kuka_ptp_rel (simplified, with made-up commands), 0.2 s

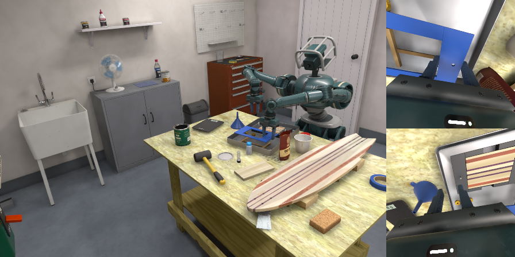R joints 124 45 -113 107 -66 84 -137, 427 -190 132, -1 2 -100, -23 97 2, 35. L joints 108 9 -116 59 -65 78 -128, 589 75 73, 6 1 -100, -16 99 0, 52. Torso joints 262. Base. Camera 1762 1051 794, -49 -77 -39, -82 57 -8

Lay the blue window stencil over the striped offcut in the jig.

R: PTP_REL {A1 -0.03, A2 -0.03, A3 0.00, A4 -0.05, A5 0.00, A6 0.00, A7 -0.03}
L: PTP_REL {A1 3.84, A2 3.32, A3 -1.17, A4 12.53, A5 0.18, A6 -3.03, A7 8.21}
L: GRIP(39.8)
